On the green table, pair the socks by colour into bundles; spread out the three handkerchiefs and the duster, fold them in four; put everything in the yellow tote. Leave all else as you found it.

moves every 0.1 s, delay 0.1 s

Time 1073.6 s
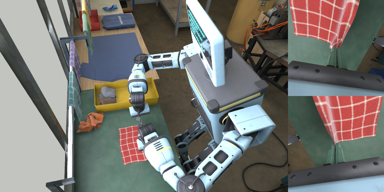C549 R500753420510600502403510476002e501700496 L512753368509600502597490524002e547691301

R478502498501500496500 L478502495501500496500
R477506498501500495500 L477506496501500495500
R477508498502500495500e497498488 L477509496501500495500
R477511498502500495500e498499486 L478511495500500495500
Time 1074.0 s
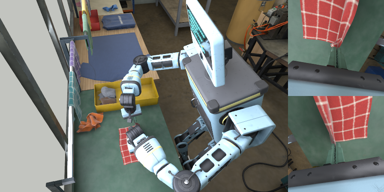C549 R491754418517598503404517476002e500700492 L502754367517598505596483524002e544691305

R478512498502500495500 L479512495500500495500
R479514499502500495500 L479513495501500495500
R480515499502500495500 L481515495501500494500
R482515499501500496500 L482516496500500495500
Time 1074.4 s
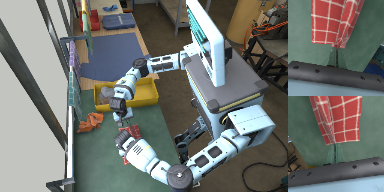C549 R481759417525597505406526477002e500700484 L493759365525597507594475523002e539693312

R483516500501500496500 L484516496500500496500
R485517500502500496500 L486517496500500496500
R487516500502500497500 L488516496500500496500
R490514500502500498500 L491514497500500497500
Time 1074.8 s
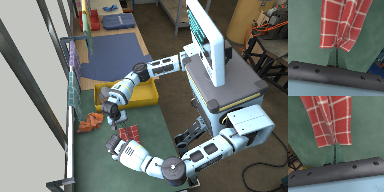C549 R475765416531595506408532477002e500702476 L486765364530595508592469523002e535697321

R493511501 L495511497
R497506502501500500500 L498506497499500499500
R499503502
R499501502
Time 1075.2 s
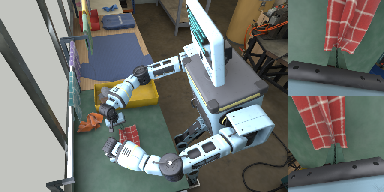C549 R472769415533594507409534477002e501703470 L484769363533594509591465523002e534700326

L500501498
R499501501501500500510 L500501498499500500510
R498501500501500500505 L497501498499500501505
R496500497501500501516 L494501499499500501524
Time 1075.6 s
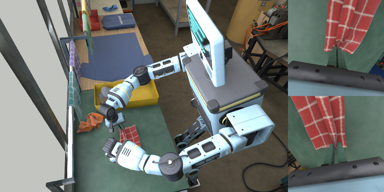C549 R472769415534594508409534478012e501704470 L484769363534594508591465523002e533700327

R493499496501500502500 L492500500499500502500
R492499497500500503524 L492498499499501503533
R492495499499500505500 L492494498498500506500
R493489499498500508500 L494488498498500508511
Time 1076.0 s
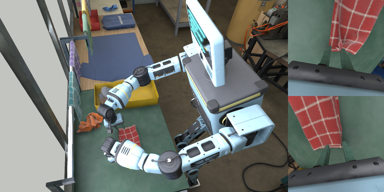C549 R469769414530595508408531478035e501703467 L480769362530595507592469523033e533699328

R495481500498500510500 L496482498498500509500e504485481
R497476501498501510500 L498478498498499510500
R499476503498505509500e496486523 L500479498497495509500
R501480506499509508503 L503483498497491507500
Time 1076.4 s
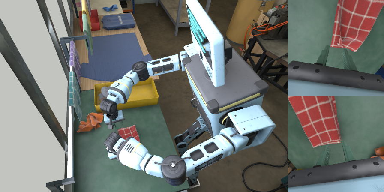C549 R467760414516599504404517478035e499699475 L479761361516599503595484525037e534693321

R502481509499510507500 L505485498498490506500
R503483512499510506500 L507487497498490506500
R504484514500510506500 L508489496498490506500
R505487514500509505500 L509492497498491506500
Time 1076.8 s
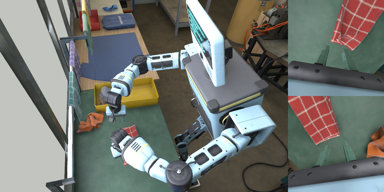C549 R468752419506600501400506493038e499695486 L481754360506600501592494540037e538689313

R505490512500506504500 L508494498499493504500
R504493509500504503500 L507496498499496502500
R502496505 L503498498499498501500
R500499501500501500500 L501500500
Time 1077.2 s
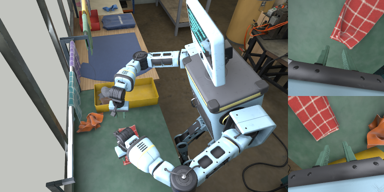C549 R470749423500600501400500501038e499693493 L484752359500600499588500548037e541688308

hold
hold
L502502503500499500496
L504505506501499499489
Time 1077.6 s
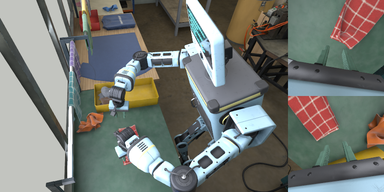C549 R469748423500600501400500502038e499693494 L484752359500600499588501548037e541688308

L507508509501499499500
L508509511501498499490
L508511512501497498500
L507514511502497497492
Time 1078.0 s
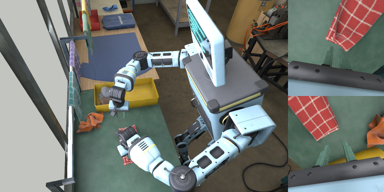C549 R470748423500600501400500502038e499693494 L487756364501600500586499551016e541690309

L505515509502497498500
L504515507502498498493
L503515504501498498500
L501516502501498498500e499505503
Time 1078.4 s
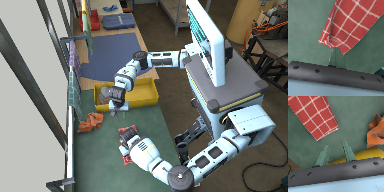C549 R470748423500600501400500502038e499693494 L489762367505600503584494554000e540694311

L499519500
L498520498
L496516496
L494510495
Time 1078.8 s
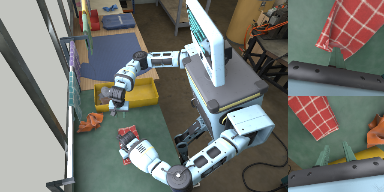C549 R469748423500600501400500502038e499693494 L489770367506600504583492555000e540697312

L490505493
L486502492
L483500490
L482500489
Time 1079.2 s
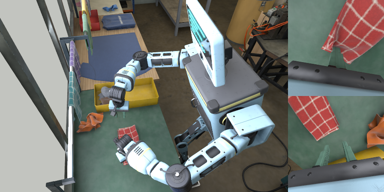C549 R469748423500600501400500502038e499693494 L484772364506600504583492555000e539699314

L481500488
L482500489
L485500490
L490499491
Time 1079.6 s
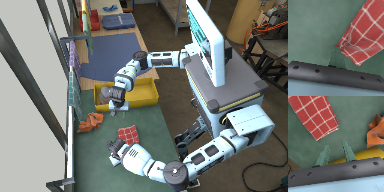C549 R469748423500600501400500502038e499693494 L476772359507600504583492555000e537699317

L496494493
L501488494
L504483496
L505480497500499500510e503487489
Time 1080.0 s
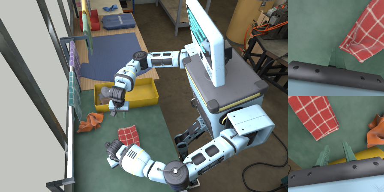C549 R469748423500600501400500502038e499693494 L475769356506600504583493555000e537698317

L506481498499495501509e503487489
L507484500499491502518e504490489
L509487501498487502500
L512488502498485502520
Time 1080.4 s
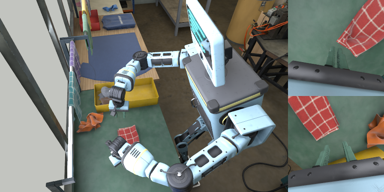C549 R469748423500600501400500502038e499693494 L477762355504600503579495561008e539693312

L514489503498485501500
L513490503499487501505
L510493503499490501500
L508496503499493501500
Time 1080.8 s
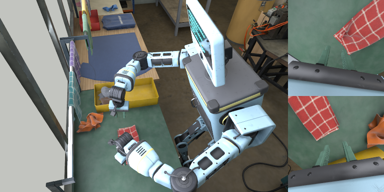C549 R470748423500600501400500502038e499693494 L483756357501600501563499578033e542690307

hold
L502500500500499500500
hold
L500500500
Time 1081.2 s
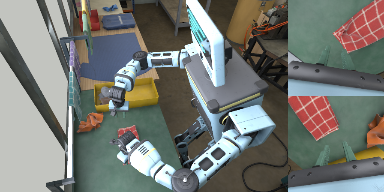C549 R469748423500600501400500502038e499693494 L485756357500600500559500581033e543690306

hold
L500501501500497500500
L501502502500493500500
L502503503500490500500
L502503503500487500500
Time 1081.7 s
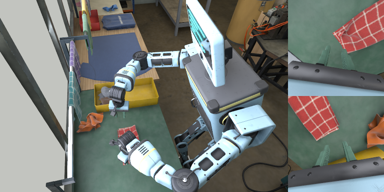C549 R469748423500600501400500502038e499693494 L485756358500600500553500585033e543690306

L503504504500484500500
L504505504500483500503e499501501
L504507504500483499500
L503507504500482499500
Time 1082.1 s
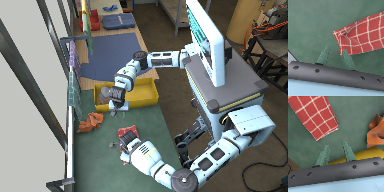C549 R470748423500600501400500502038e499693494 L487758359500600500532500595036e543692307

L503507504500482500500
L504507504500482500500
L504508504500482500500
L504509504500482500500
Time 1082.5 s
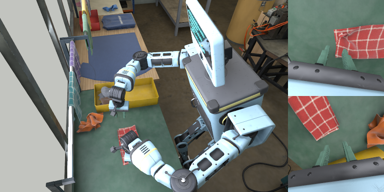C549 R469748423500600501400500502038e499693494 L488761361500600500508500600036e542694307

L504510504500484500500
L503509503500486500500
L502506503500489500500e500501501
L502505502500492500500
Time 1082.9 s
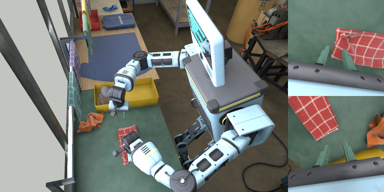C549 R469748423500600501400500502038e499693494 L489765363500600500482500598036e543697308

L501502501500496500500
hold
L500500500
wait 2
L499499500500503500500
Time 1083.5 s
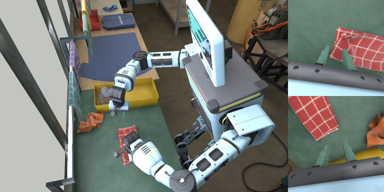C549 R470748423500600501400500502038e499693494 L490766363500600500476500597036e543697308

L498499501500506500497
L497498501500510500500
L496498501500513500496
L495497501500516501500
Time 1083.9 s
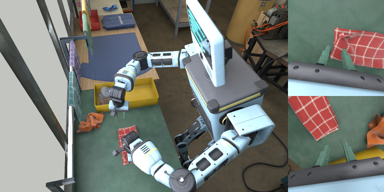C549 R470748423500600501400500502038e499693494 L489766363500600500488500599029e542697309

L495498501500517501495
L495498501500518500500
L495499501500518500496
L495499501500517500500
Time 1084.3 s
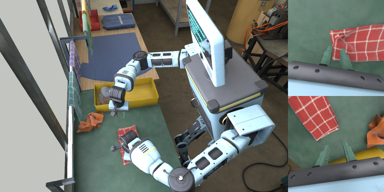C549 R470748423500600501400500502038e499693494 L487765364500600500510500599024e541696310

L495499501500517500496e497495503
L495499502500518500500
L496500502500518500496
L496501501500518500500
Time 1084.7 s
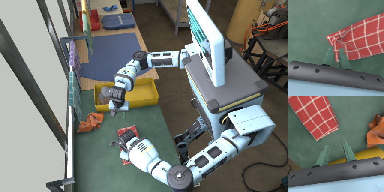C549 R470748423500600501400500502038e499693494 L485764364500600500539500592012e540695311

L496500501500518501497
L495501501500518501500
L495502501500517500500
L496503502500517500500
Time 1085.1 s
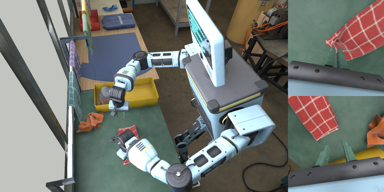C549 R470748423500600501400500502038e499693494 L483765365500600500563500578008e539695313

L497503502500518500492
L497503501500518500500e497497503
L497504500500516500500
L498507500500511500500
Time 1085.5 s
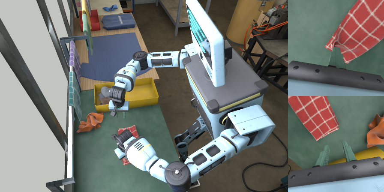C549 R470748423500600501400500502038e499693494 L481766365500600501581500559000e538695314

L499510500
L499511500
L500509500
L500506500
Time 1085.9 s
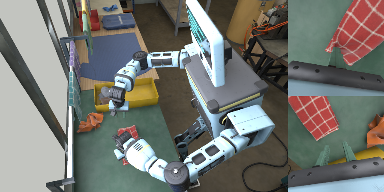C549 R469748423500600501400500502038e499693494 L481770365500600501585499553000e538696316

hold
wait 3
L500501500
L500502500
L500503500
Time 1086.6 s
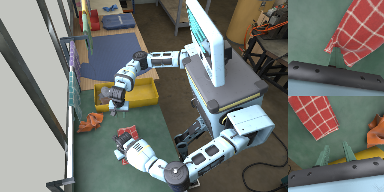C549 R470748423500600501400500502038e499693494 L481771365500600501585500553000e538697316

hold
L500501500
L500501500
L500502500
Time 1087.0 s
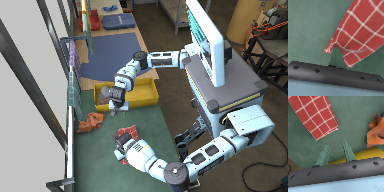C549 R470748423500600501400500502038e499693494 L481772365500600501585500553000e538697316

L499502500500501500510
L498502499500501500508
L497502498500500500509
L497501498
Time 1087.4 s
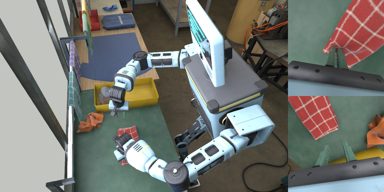C549 R470748423500600501400500502038e499693494 L480773365500600501585500552006e538698316

L497502497500500500511
R500500500 L496502497
L497502498500500500507
L497502498
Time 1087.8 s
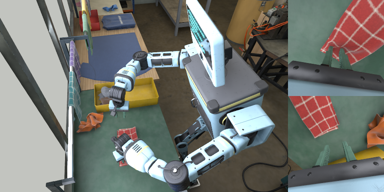C549 R470748423500600501400500502038e499693494 L479773364500600501585500552025e537698317

L496503497500500500507
L496503497
hold
hold
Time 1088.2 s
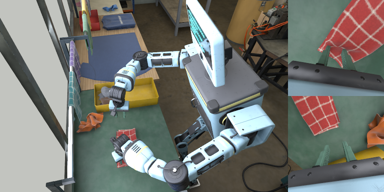C549 R470748423500600501400500502038e499693494 L477773363499600501585500552033e537698317

L500502499
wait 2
L500497500
L500492500
L500486500
L501482500500499500500
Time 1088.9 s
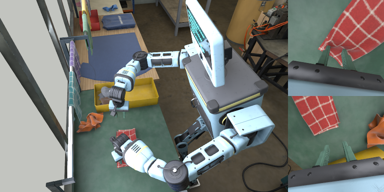C549 R470748423500600501400500502038e499693494 L477771363500600501585500552033e537697317

L502484500500496500500
L502488500500493500500
L503492499499488499500
L505494498500484499500
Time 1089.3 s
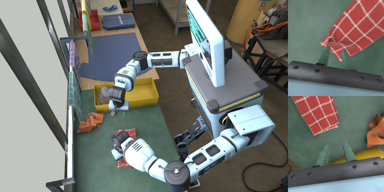C549 R470748423500600501400500502038e499693494 L478764363499600500581500559033e537694315

L507495497500483500500
L508496496500483500500
L508496497500483500500e503496493
L508497498500483500500
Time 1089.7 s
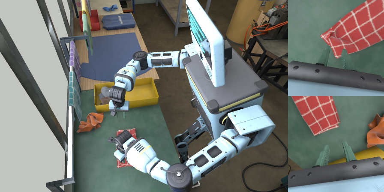C549 R470748423500600501400500502038e499693494 L481762362500600500563500578033e539694312

L508498498500483499500
L509499498500483499503
L507499500500483500500
L506500501500483500500
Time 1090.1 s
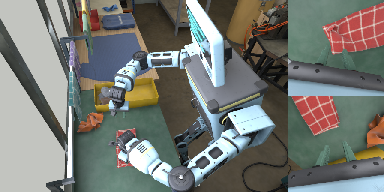C549 R470748423500600501400500502038e499693494 L485761361500600500541500591036e541693310

L505502501500483500500
L505502501500483500500
L505503502500483499500
L505504502500483499500e500500500
